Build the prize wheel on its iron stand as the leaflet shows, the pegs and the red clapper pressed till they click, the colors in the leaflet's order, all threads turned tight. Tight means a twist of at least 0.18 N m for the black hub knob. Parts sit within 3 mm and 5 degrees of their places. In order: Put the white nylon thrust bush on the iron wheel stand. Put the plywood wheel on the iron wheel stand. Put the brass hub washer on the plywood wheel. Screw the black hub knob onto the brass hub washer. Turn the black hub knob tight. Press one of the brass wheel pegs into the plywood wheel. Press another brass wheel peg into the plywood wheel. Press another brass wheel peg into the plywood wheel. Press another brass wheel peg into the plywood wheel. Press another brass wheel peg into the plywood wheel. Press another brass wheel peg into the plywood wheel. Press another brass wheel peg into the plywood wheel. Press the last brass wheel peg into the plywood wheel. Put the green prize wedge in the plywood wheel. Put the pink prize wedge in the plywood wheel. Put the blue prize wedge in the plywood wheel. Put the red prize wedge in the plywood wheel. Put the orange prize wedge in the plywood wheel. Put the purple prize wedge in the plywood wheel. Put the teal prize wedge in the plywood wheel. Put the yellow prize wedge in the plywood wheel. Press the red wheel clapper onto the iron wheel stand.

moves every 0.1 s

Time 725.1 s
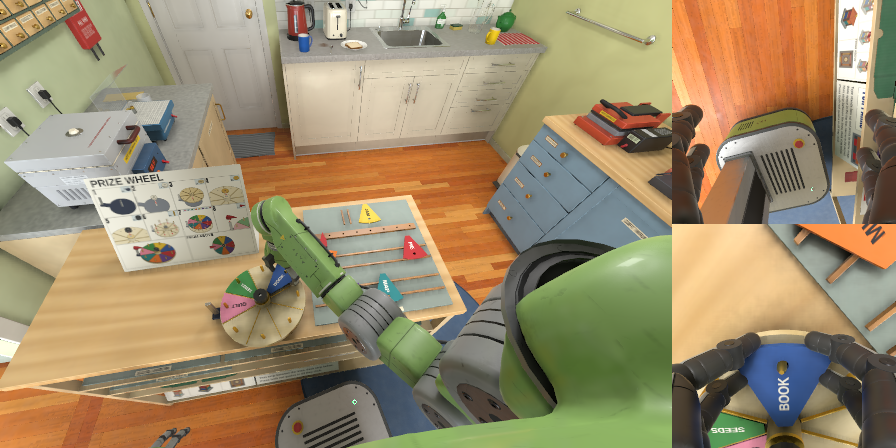C551 R468679343500600498583499444034t519474644i518524644m482537646r482460647e527627291 L398735231500600500496500600126t518574647i518426647m482426647r482574647e478650230 E480552

R502506500t500498501i500499500m500486498r500516498
Rt500487502i500512502m500499500r500503500
Rt500480502i500521502m500508500r500494500
Rt499480502i500523502m500510500r500493500
Rt499486500i500520500m500509500r500492500
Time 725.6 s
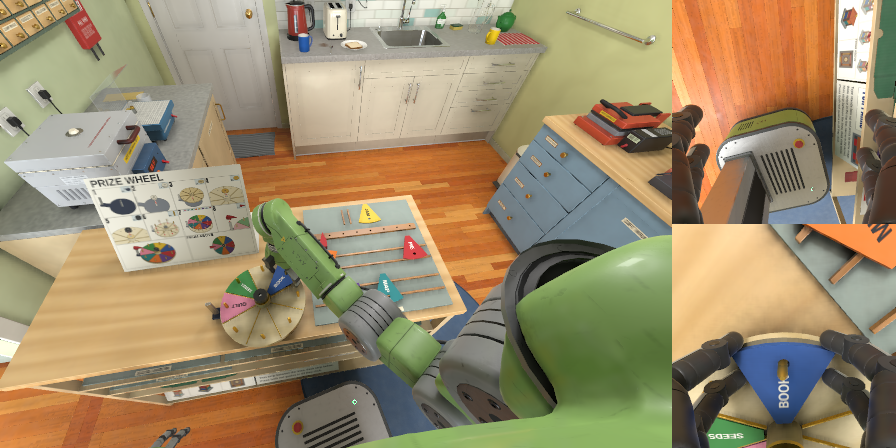C551 R468680343500600498583499444068t519457647i518541647m482543647r482457647e527627291 L398735231500600500496500600126t518574647i518426647m482426647r482574647e478650230 E480552

Rt500495500i500507500m500505500r500496500
Rt500500499i500501500m500501500
Rt500502500i500498500
Ri500498500
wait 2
R502491500
R504480500t500499500i500501500m500501500r500499500
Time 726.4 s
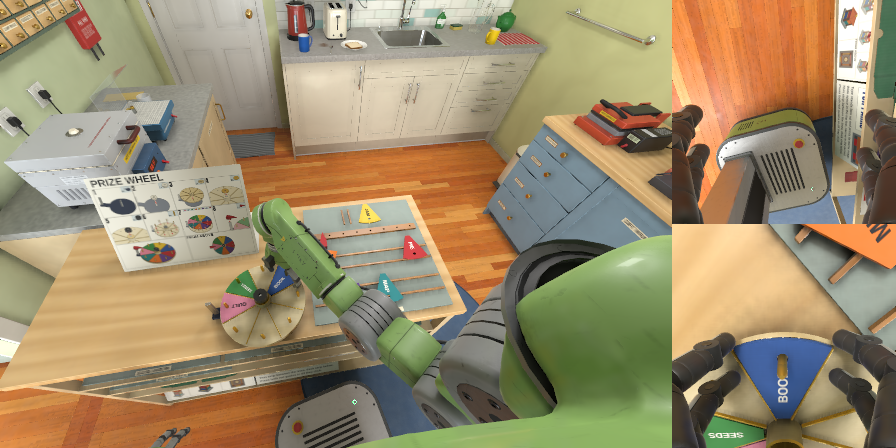C551 R468680343500600498583499444078t518453647i518547647m482547647r482453647e527627291 L398735231500600500496500600126t518574647i518426647m482426647r482574647e478650230 E480552

R515470502500501500500
R528468505499504500500
R542475508499511500500t500499500
R551485509500520499500
R555494510500530498500
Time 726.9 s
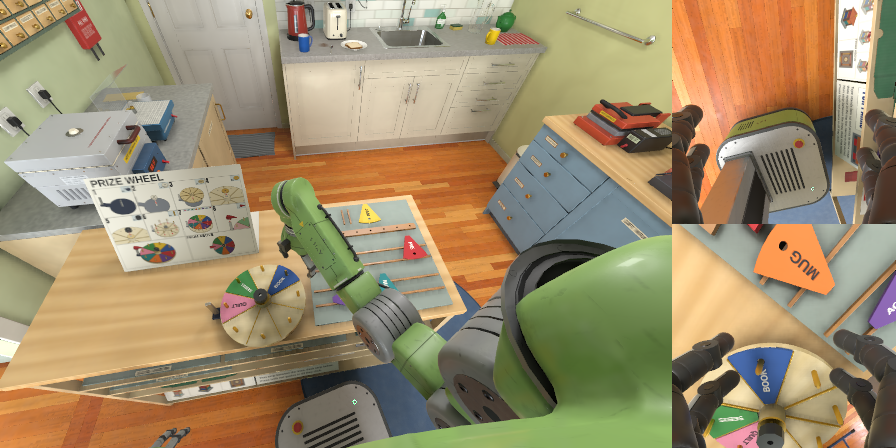C551 R483665346499600498573500432080t518452647i518548647m482548647r482452647e534622289 L399735231500600500496500600126t518574647i518426647m482426647r482574647e478650230 E480552

R556498511499539498500
R556501512499544499500
R556502512499545499500e511497495
R556503511499545498500e510496495
R556502511500545498500e509495495 Le481502502
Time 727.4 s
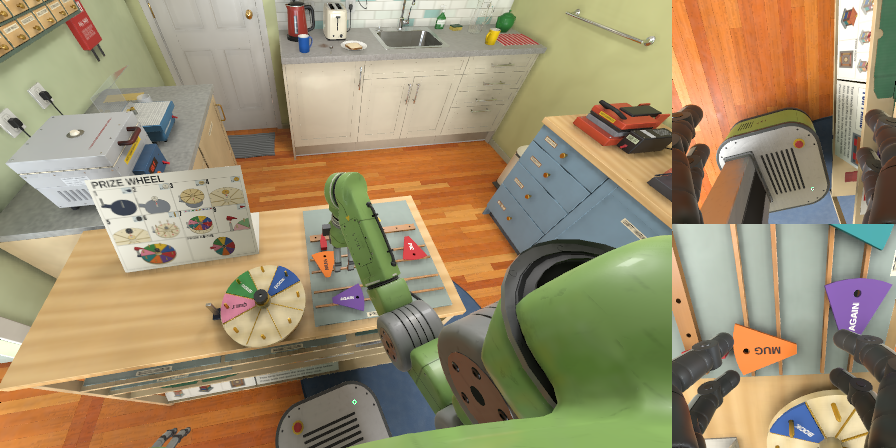C551 R511665352499600499507499400080t518452647i518548647m482548647r482452647e544625285 L398736230500600500496500600126t518574647i518426647m482426647r482574647e477651230 E480552

R556503510500546498500e508498497
R556502511500546499500e507498499
R556503511500545499500e507497500
R555502511500545499500e506497500
R555502511500545499500e506498502
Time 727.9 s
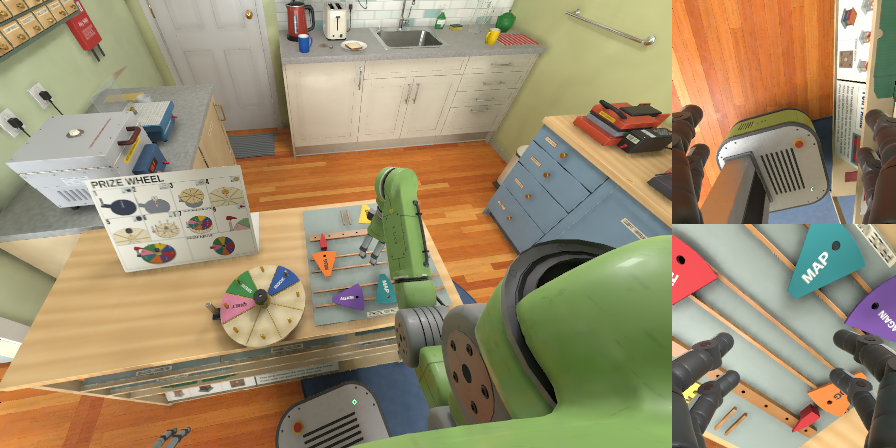C551 R539665357499600500431499427080t518452647i518548647m482548647r482452647e551625285 L398736231500600500496500600126t518574647i518426647m482426647r482574647e477651230 E480552

R555503511500544499500e506497504
R555504511500538499500
R554506511500530499500
R548516510500519499500
R540525509500510499500
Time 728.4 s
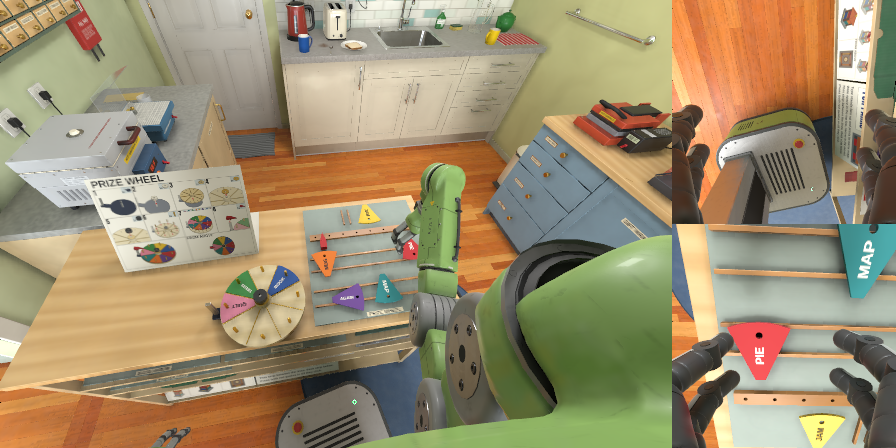C551 R566667362499600500402499480080t518452647i518548647m482548647r482452647e558626292 L398736231500600500496500600126t518574647i518426647m482426647r482574647e477651230 E480552

R525528506
R512524503
R503515501
hold
hold
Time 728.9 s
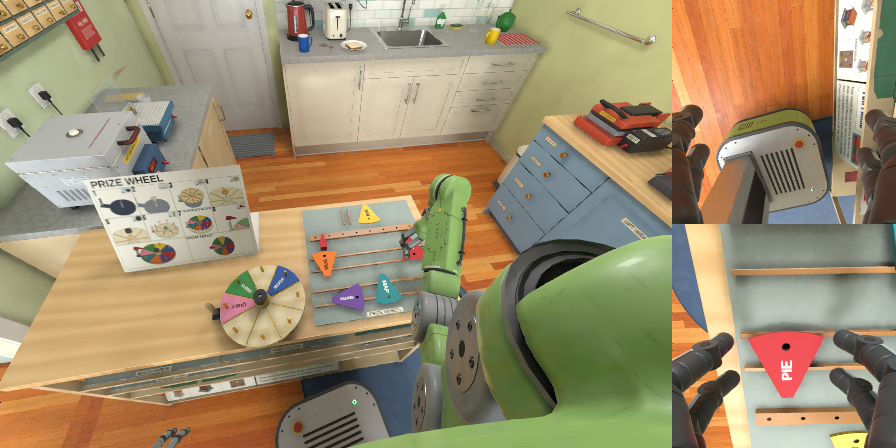C551 R573676364499600500401499483080t518452647i518548647m482548647r482452647e560630293 L398736230500600500496500600126t518574647i518426647m482426647r482574647e477651230 E480552

hold
R502503500500500500500
hold
R501508501
R500518501
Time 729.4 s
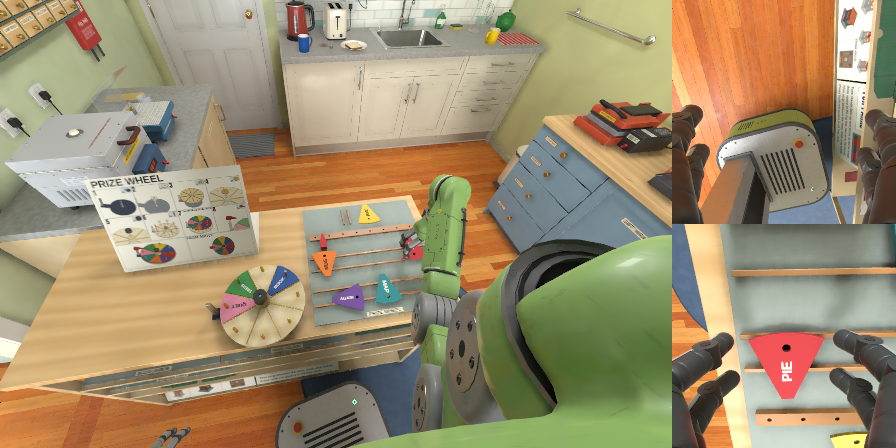C551 R573677364499600500401499483080t518452647i518548647m482548647r482452647e559630292 L398736230500600500496500600126t518574647i518426647m482426647r482574647e477651230 E480552

R499525501
R500526501
R501522502
R501517501
R501511500
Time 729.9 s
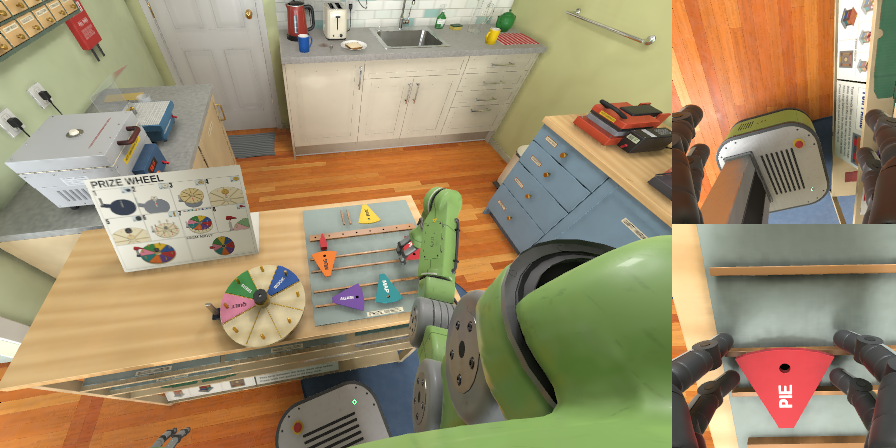C551 R572687364499600500401499483080t518452647i518548647m482548647r482452647e559634292 L398736230500600500496500600126t518574647i518426647m482426647r482574647e477651230 E480552

R501506500
hold
hold
Rt500506500i500495500m500495500r500505500
Rt500511500i500489500m500489500r500511500
Rt500503500i500496500m500496500r500504500
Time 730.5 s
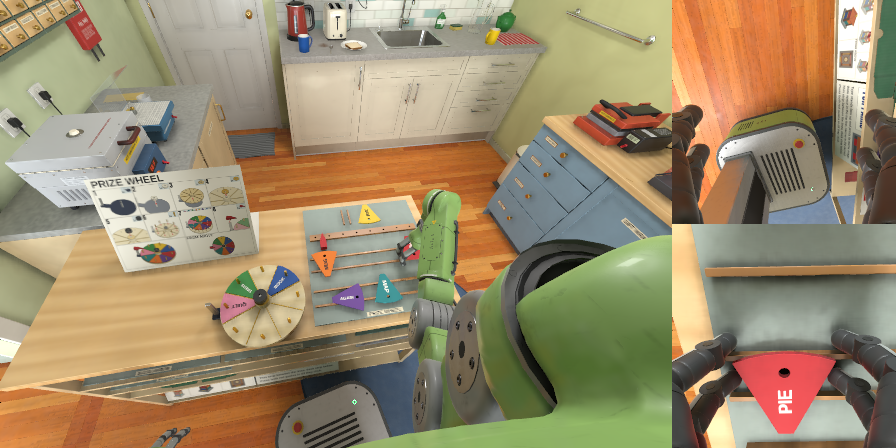C551 R572688364500600500401500483072t518457647i518544647m482545647r482456647e559635291 L398736230500600500496500600126t518574647i518426647m482426647r482574647e477651230 E480552

Rt500506499i500489499m500489499r500511499
Rt500509499i500485498m500482498r500517498
Rt500513498i500481497m500479497r500521497
Rt500509499i500487498m500480497
Rt500496501i500508502m500495500r500505500
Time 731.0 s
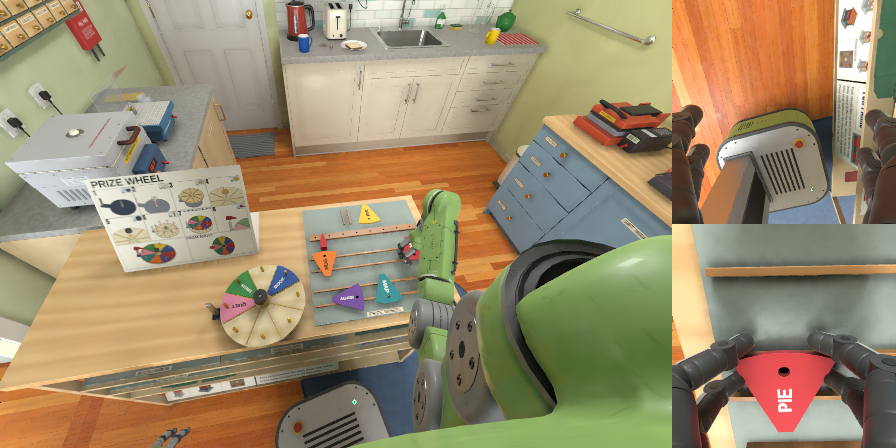C551 R572688364500600500401500483039t518470645i518525644m482541647r482458647e559635291 L398736230500600500496500600126t518574647i518426647m482426647r482574647e477651230 E480552

R502502499m500495500r500506500
R502502496i500512502m500494500r500507500
R502502496t500494500i500509500m500496500r500505500
R502502498t500491500i500510500m500501500r500499500
R502502500
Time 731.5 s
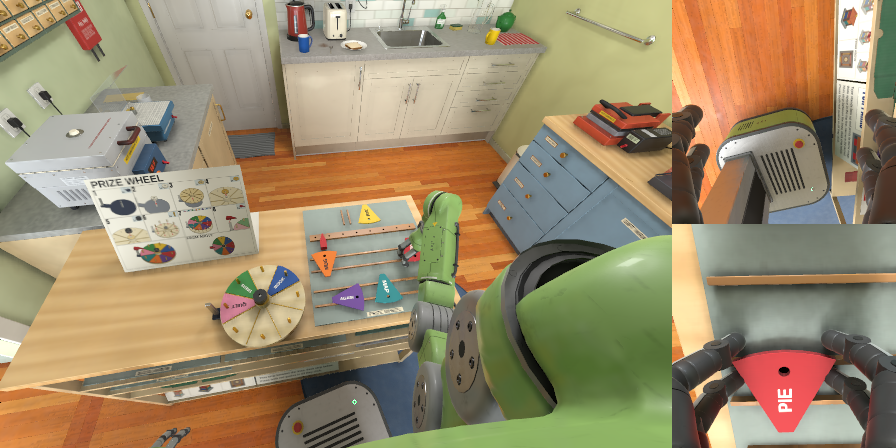C551 R572688362500600500401500483064t518460646i518540647m482543647r482457647e559635290 L398736230500600500496500600126t518574647i518426647m482426647r482574647e477651230 E480552

Ri500506500m500502500
Rt500498500r500499500
hold
R501502502m500501500r500498500
R500502505
R500502506t500506500i500495500m500495500r500505500
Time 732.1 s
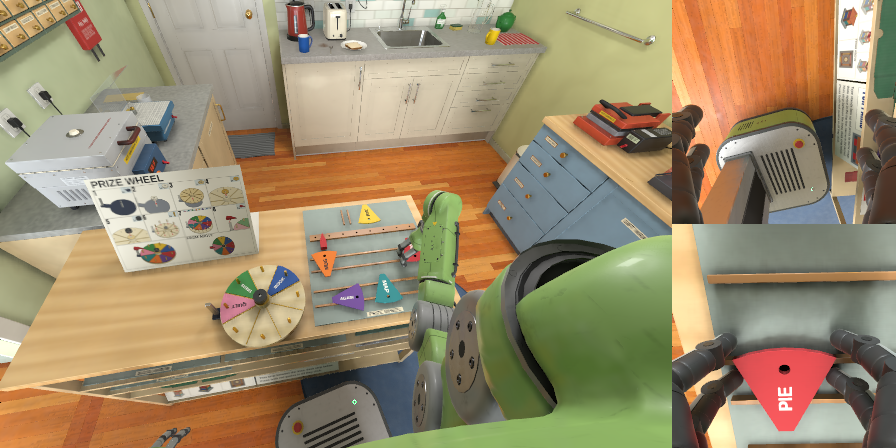C551 R572688363500600500401500483075t518455647i518546647m482545647r482455647e559635291 L398736231500600500496500600126t518574647i518426647m482426647r482574647e477651230 E480552

Rt500511500i500489500m500489500r500512500
Rt500512500i500488500m500488500
Rt500512500i500488500m500493500r500507500
Rt500507500m500499500r500501500
Rt500503499i500494498m500491498r500509498
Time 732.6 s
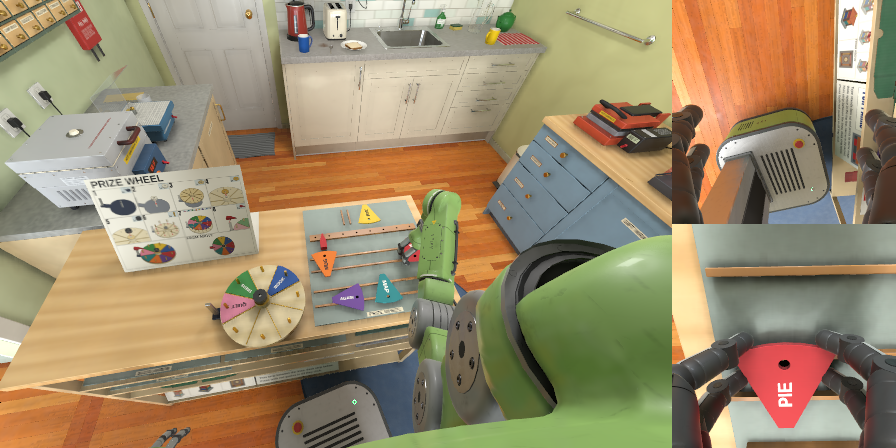C551 R572688364500600500401500483048t518469647i518533647m482540647r482460647e559635291 L398736230500600500496500600126t518574647i518426647m482426647r482574647e477651230 E480552

Rt500506498i500488497m500482497r500517497
Rt500510497i500483495m500476495r500523495
Ri500485496
Ri500490497
Rt500503499m500478496
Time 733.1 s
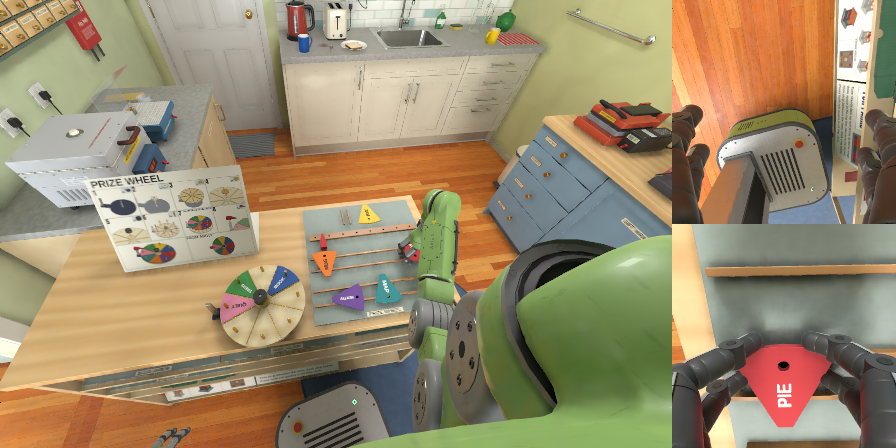C551 R572688364500600500401500483030t519476645i518522644m482539646r482461647e559635291 L398736230500600500496500600126t518574647i518426647m482426647r482574647e477651230 E480552

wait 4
R501503501
hold
R501503501
hold
hold
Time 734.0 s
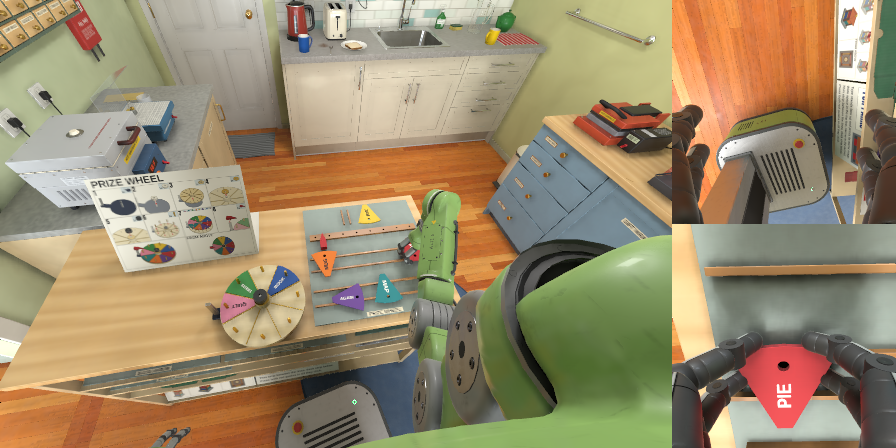C551 R572688364500600500401500483030t519476644i518522644m482538646r482461647e559635291 L398736231500600500496500600126t518574647i518426647m482426647r482574647e477651230 E480552

R501498501
R501492501
R500480501
R497470499i500494499
R488463495500498500500
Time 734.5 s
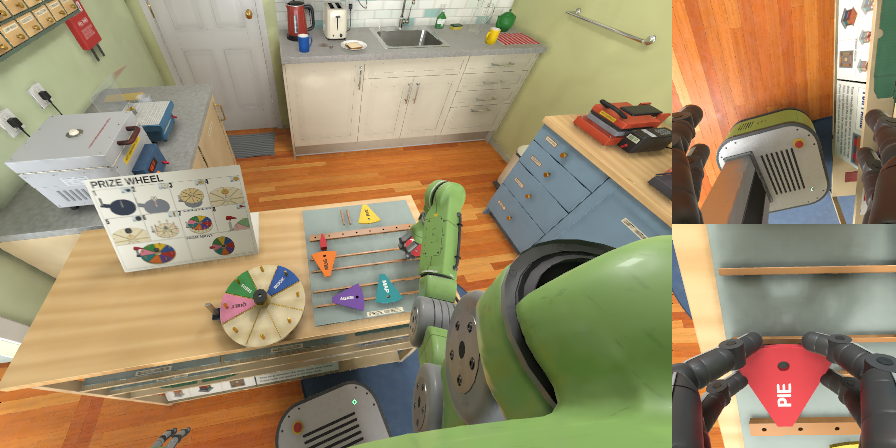C551 R571678363500600501401500483030t519476644i518522644m482538647r482461647e559632291 L398736230500600500496500600126t518574647i518426647m482426647r482574647e477651230 E480552

R477461491500495500500
R465468487499488500500
R455479484499481500500
R450490485499474501500i500494498
R448496487499470501500e484488482 Le482504502
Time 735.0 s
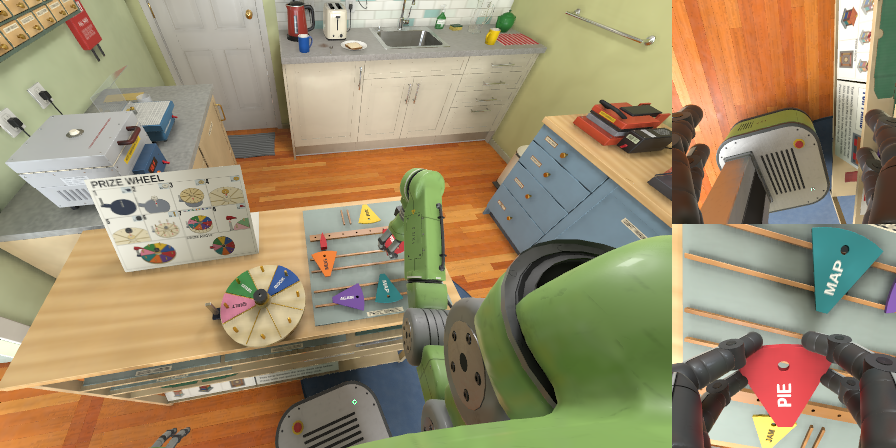C551 R549665357500600501411501454030t519476644i518522644m482538647r482461647e553627285 L398736231500600500496500600126t518574647i518426647m482426647r482574647e477651230 E480552

R447500489499468501500
R447501488499468500500
R448502484499468501500
R450502480499468501500
R453501474500467501500
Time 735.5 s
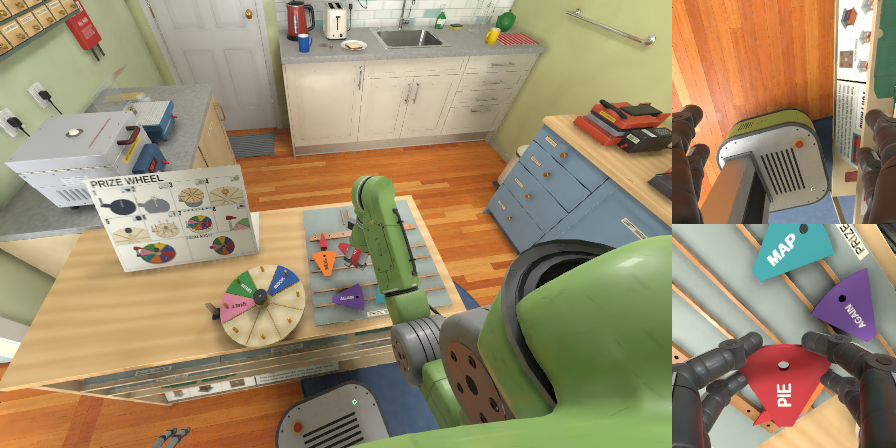C551 R522665348501600500452500413030t519476644i518522644m482538647r482461647e548624279 L398735230500600500496500600126t518574647i518426647m482426647r482574647e477650230 E480552

R455501470500467501500
R455501470500468501500
R453502473499468501500
R451502476499471501500
R451502478499475501500
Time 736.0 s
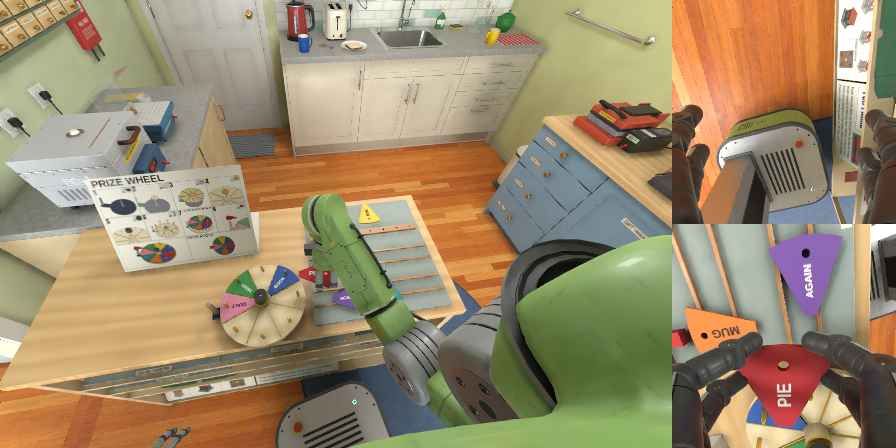C551 R499665335501600500501500400030t519476644i518522644m482538647r482461647e545623275 L398735231500600500496500600126t518574647i518426647m482426647r482574647e477651230 E480552

R452505480499483501500
R456508482500490501500
R468512487
R482513492
R493510496
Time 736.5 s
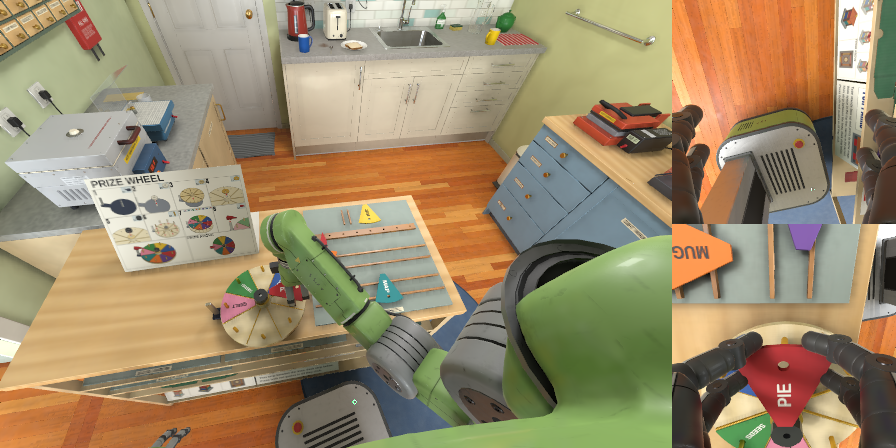C551 R479669327501600500518500402030t519476644i518522644m482538647r482461647e539625277 L399735231500600500496500600126t518574647i518426647m482426647r482574647e478650230 E480552

R500504499500500501500
hold
hold
hold
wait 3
R503500500
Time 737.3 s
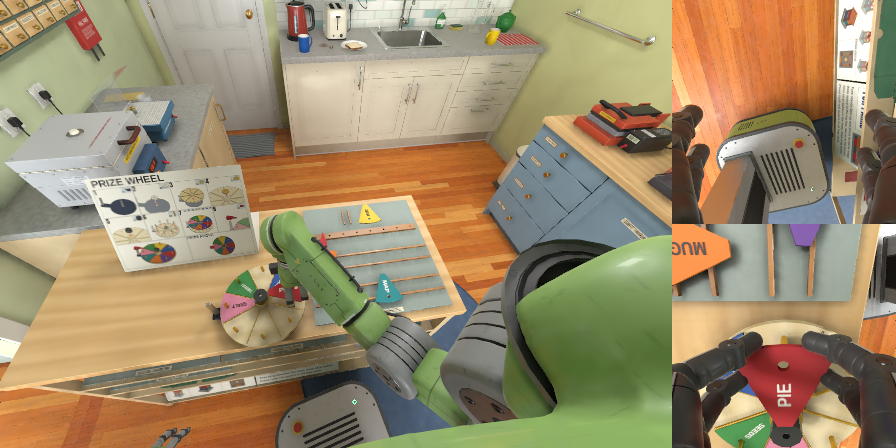C551 R479670327500600500518500402030t519476644i518522644m482538647r482461647e538625277 L398735231500600500496500600126t518574647i518426647m482426647r482574647e477650230 E480552

hold
hold
hold
R502508499499500502500
R503515499499500503500
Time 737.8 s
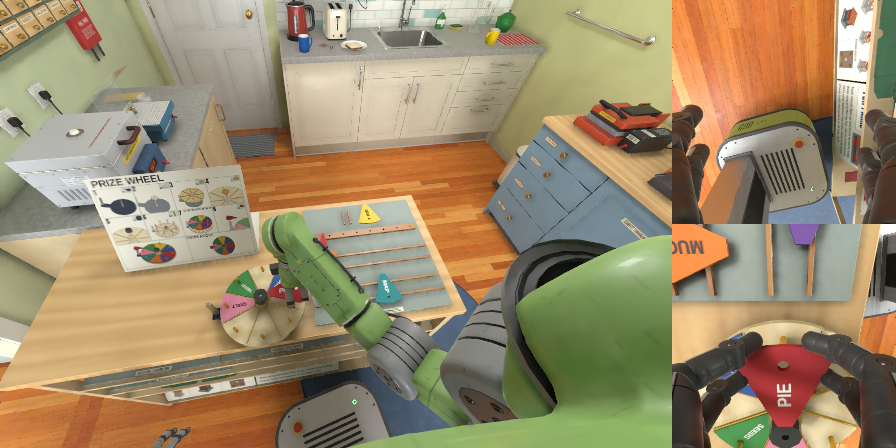C551 R479670327499600499518500402030t519476644i518522644m482538647r482461647e539626277 L398735231500600500496500600126t518574647i518426647m482426647r482574647e477650230 E480552

R504516500e493504501
R503514501e492501502
R502513500
R502514500
R502512500
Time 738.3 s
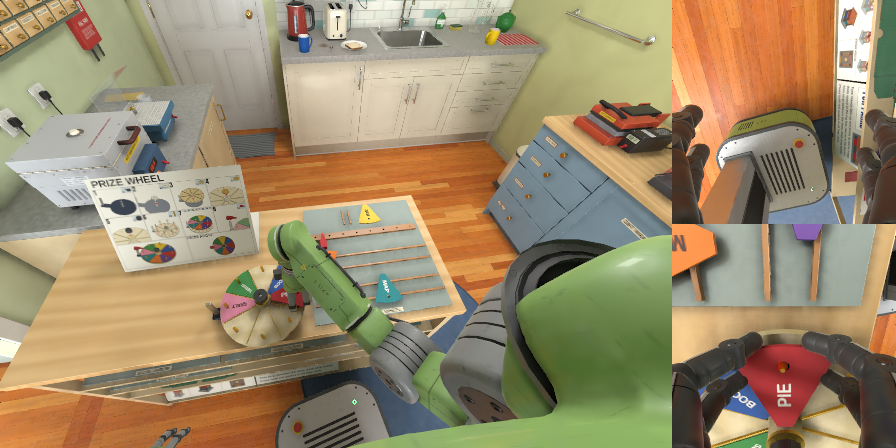C551 R479678327498600499518499402030t519476644i518522644m482538647r482461647e540629276 L398736231500600500496500600126t518574647i518426647m482426647r482574647e477650230 E480552

R502509500m500479496
R502506499t500497500i500501500m500485497r500516497
Rt500487502i500513502m500497500r500504500
Rt499481502i500521502m500505500r500496500
Rt499482502i500522502m500506500r500495500
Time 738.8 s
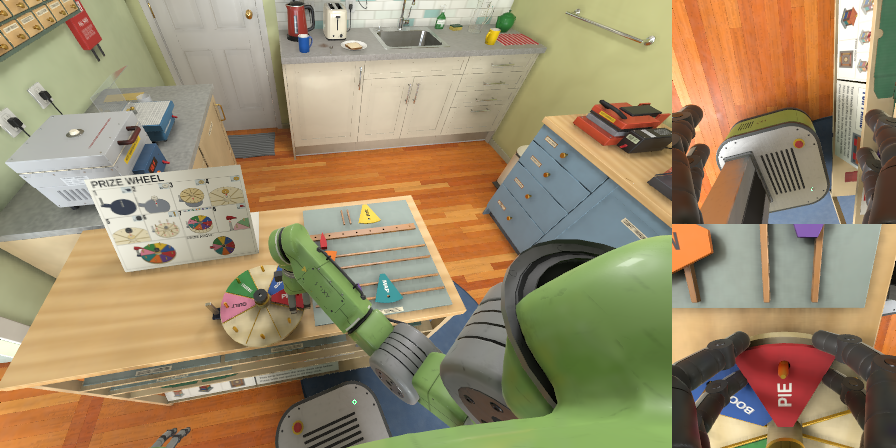C551 R479680327498600499518500402057t519462646i518535646m482541647r482459647e540630276 L398736231500600500496500600126t518574647i518426647m482426647r482574647e477650230 E480552

Rt499489501i500519501m500505500r500494500
Rt500496500i500508500
Ri500501500m500501500r500496500
Rt500501500
hold
Rr500499500
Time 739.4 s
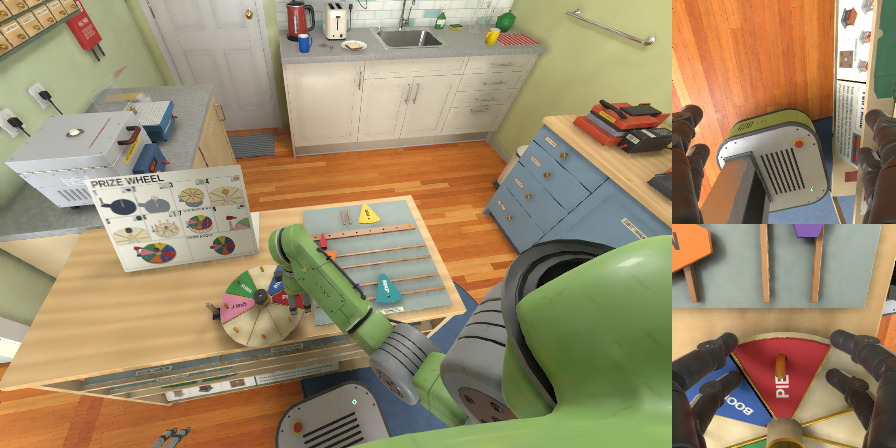C551 R479680327498600499518500402073t518456647i518545647m482545647r482454646e540630276 L398736231500600500496500600126t518574647i518426647m482426647r482574647e477651230 E480552

Ri500499500
hold
R502499501
R502490501r500500501
R503480502t500497500i500503500m500503500r500498500
R506472509500497500500t500496500i500504500m500504500r500497500
R510471518500493500500r500498500
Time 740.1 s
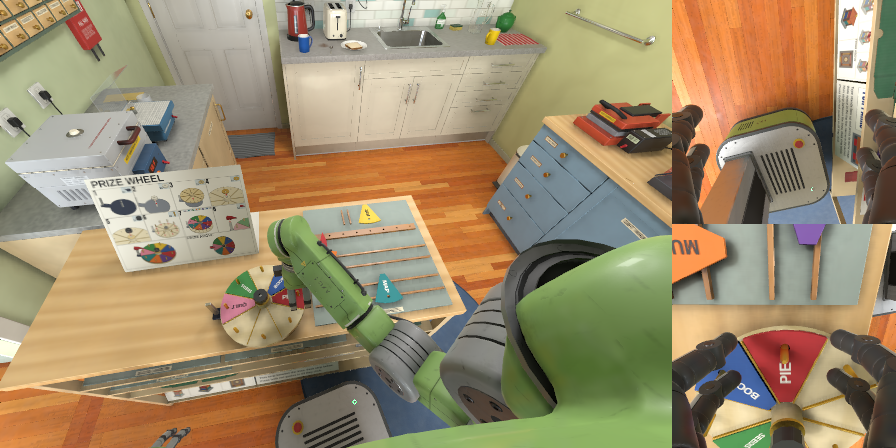C551 R480672328498600500520500402077t518454647i518546647m482546647r482453647e540627277 L398736231500600500496500600126t518574647i518426647m482426647r482574647e477650230 E480552

R513478525500479499500
R515487529500464499500
R516493531501454499500
R516497532501451499500
R516500532501449499500
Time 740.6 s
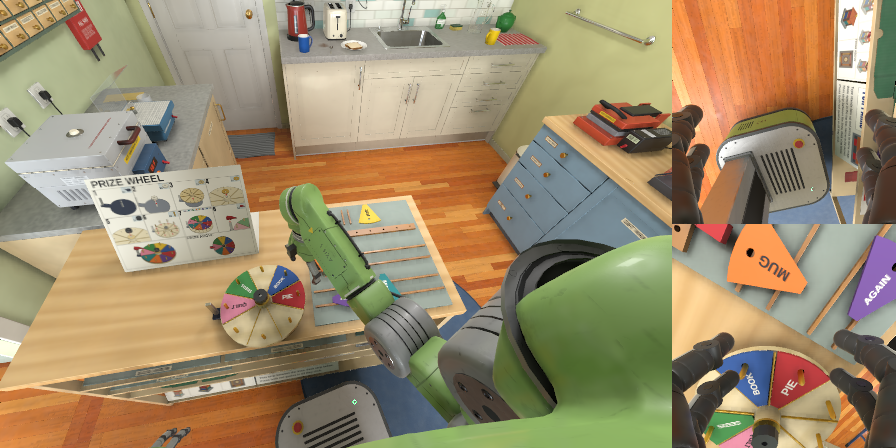C551 R486665343499600499574500432080t518452647i518548647m482548647r482452647e537618285 L398736231500600500496500600126t518574647i518426647m482426647r482574647e477650230 E480552

R516502531501449500500
R517504531501450500500e489491518
R516507530501453500500
R515514528501466500500
R513521524501480500500
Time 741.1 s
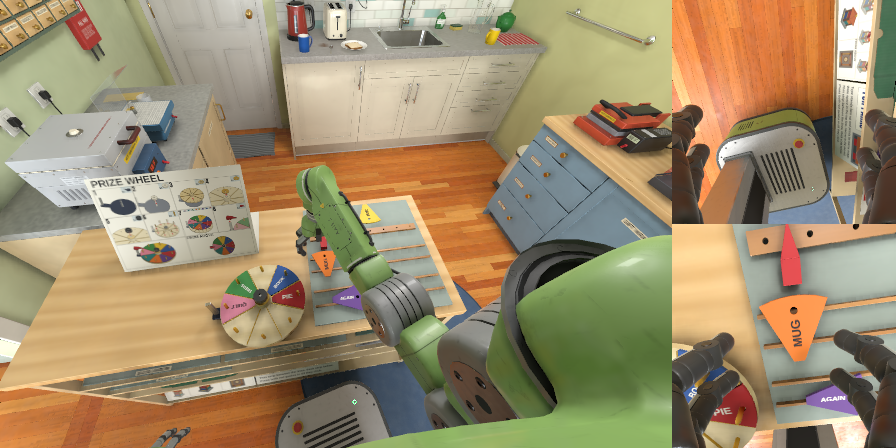C551 R493667358500600499600500504080t518452647i518548647m482548647r482452647e536614294 L398735231500600500496500600126t518574647i518426647m482426647r482574647e477650230 E480552

R509524516501491500500
R505522508
R503514502
hold
hold
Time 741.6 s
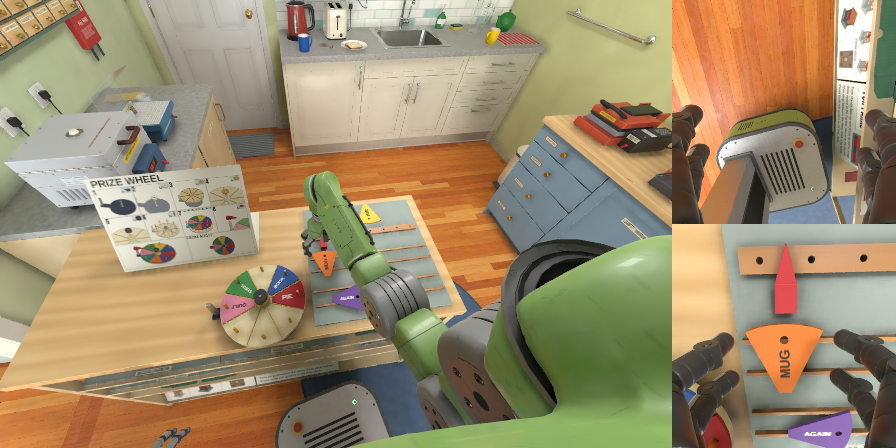C551 R496676364500600500599500516080t518452647i518548647m482548647r482452647e536617297 L398735230500600500496500600126t518574647i518426647m482426647r482574647e477650230 E480552

hold
R501512500
R501523500
R502526500
R502521500
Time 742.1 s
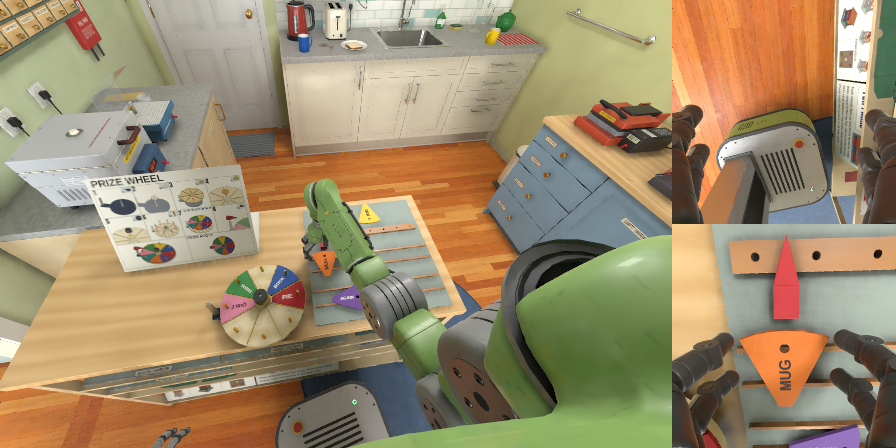C551 R496683364501600499599500516080t518452647i518548647m482548647r482452647e536619297 L398735230500600500496500600126t518574647i518426647m482426647r482574647e477650230 E480552

R502516500
R501513499
hold
hold
R502501500
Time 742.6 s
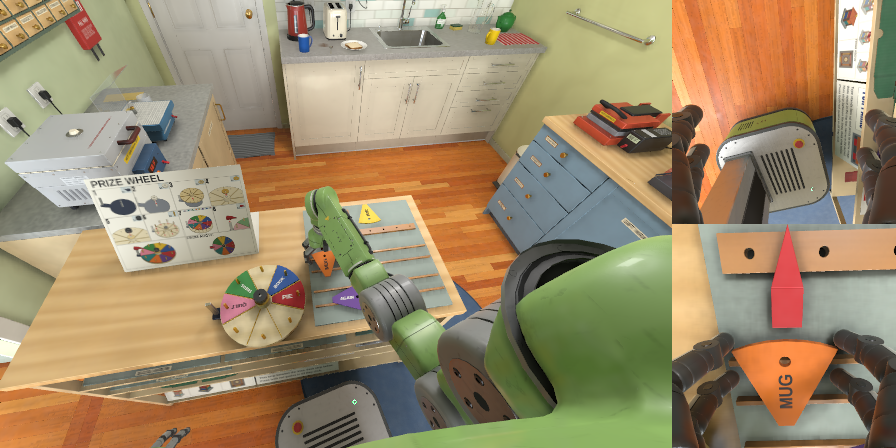C551 R496688364500600500599500516080t518452647i518548647m482548647r482452647e536622297 L398735230500600500496500600126t518574647i518426647m482426647r482574647e477650230 E480552

Rt500503500i500497500m500497500r500502500
Rt500509500i500491500m500492500r500508500
Rt500512500i500488500m500488500r500512500
Rt500510500i500488500m500488500r500512500
Rt500510500i500488500m500488500r500512500
Rt500511500i500488500m500501500r500499500
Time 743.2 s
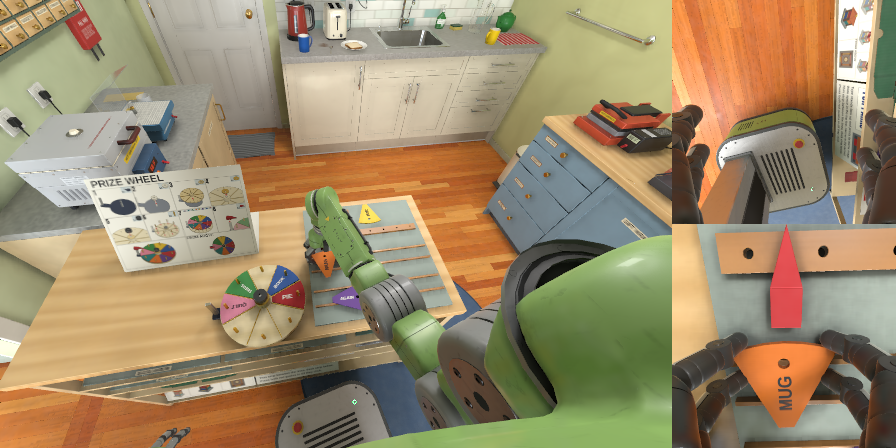C551 R496688364500600500599500516056t518464647i518536647m482539647r482460647e536622297 L398735230500600500496500600126t518574647i518426647m482426647r482574647e477650230 E480552

Rt500503499i500496499m500495499r500506499
Rt500506498i500490498m500486498r500514498
Rt500509497i500485496m500477496r500523496
R501501500t500510497i500484496m500477496r500523496
hold
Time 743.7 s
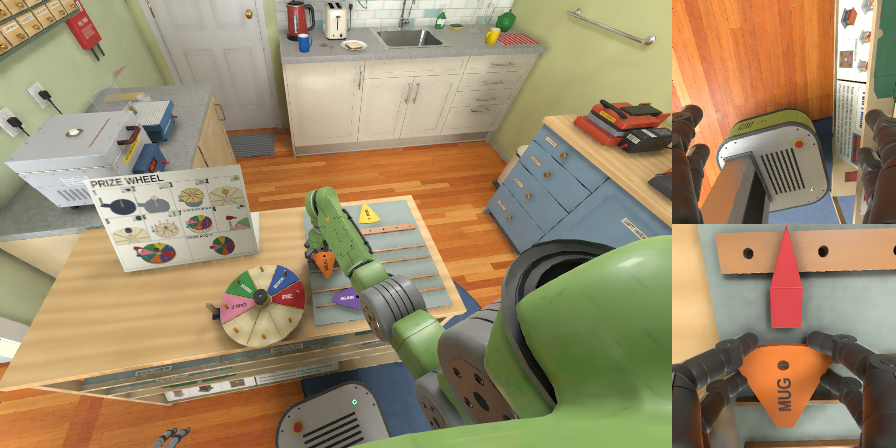C551 R496688364500600500599500516034t519474645i518525645m482538647r482461647e536622297 L398735230500600500496500600126t518574647i518426647m482426647r482574647e477650230 E480552

hold
Rt500503499i500492498
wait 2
R502496500
R502490499
R501479499
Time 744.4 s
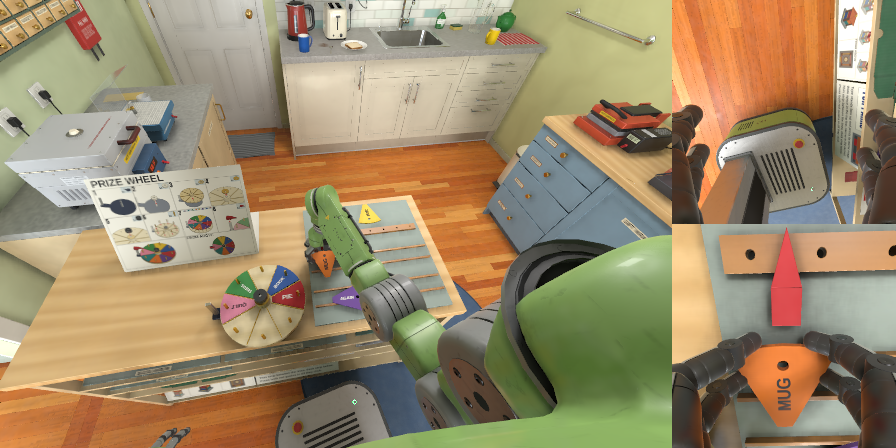C551 R496686364500600500599500516033t519475645i518524645m482538647r482460647e536621297 L398735230500600500496500600126t518574647i518426647m482426647r482574647e477650230 E480552

R499469497
R496465491500502500500
R493467484500506500500
R490473479499516500500
R488480476499526500500
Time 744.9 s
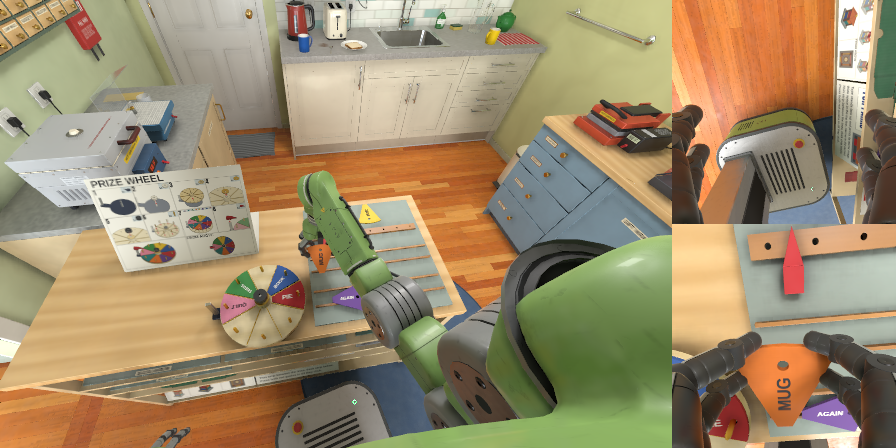C551 R493670358500600501600500505032t519475645i518524645m482538647r482460647e536616293 L398735230500600500496500600126t518574647i518426647m482426647r482574647e477650230 E480552

R487487474499536500500
R486491472499544500500
R486495471499549500500
R486498470499551500500
R486500470499551500500
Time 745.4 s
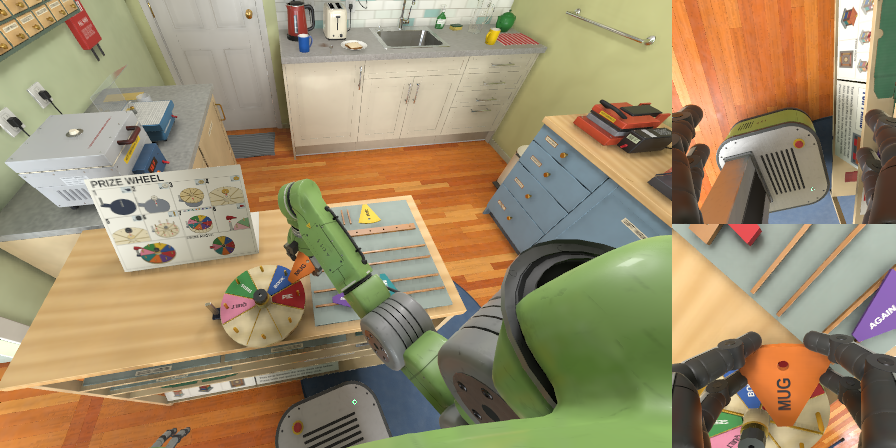C551 R485665344500600500574500433032t519475645i518524645m482538647r482460647e536619285 L398735231500600500496500600126t518574647i518426647m482426647r482574647e477650230 E480552

R485500471499550500500
R485501471499550500500
R485501471500551501500
R486502470500551501500e488505493
R486502470499551501500e487499494
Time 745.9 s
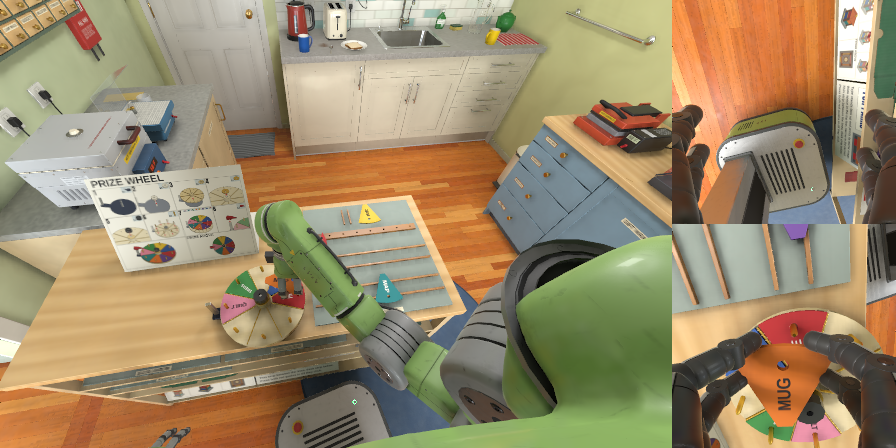C551 R477664330500600501501501400032t519475645i518524645m482538647r482460647e536625280 L398735231500600500496500600126t518574647i518426647m482426647r482574647e477650230 E480552

R486502470499551500500e485497495
R486501471499550500500e484497496
R486501471499550501500e485497496
R486501471499549501500e483497496
R486502471500543501500e482498497
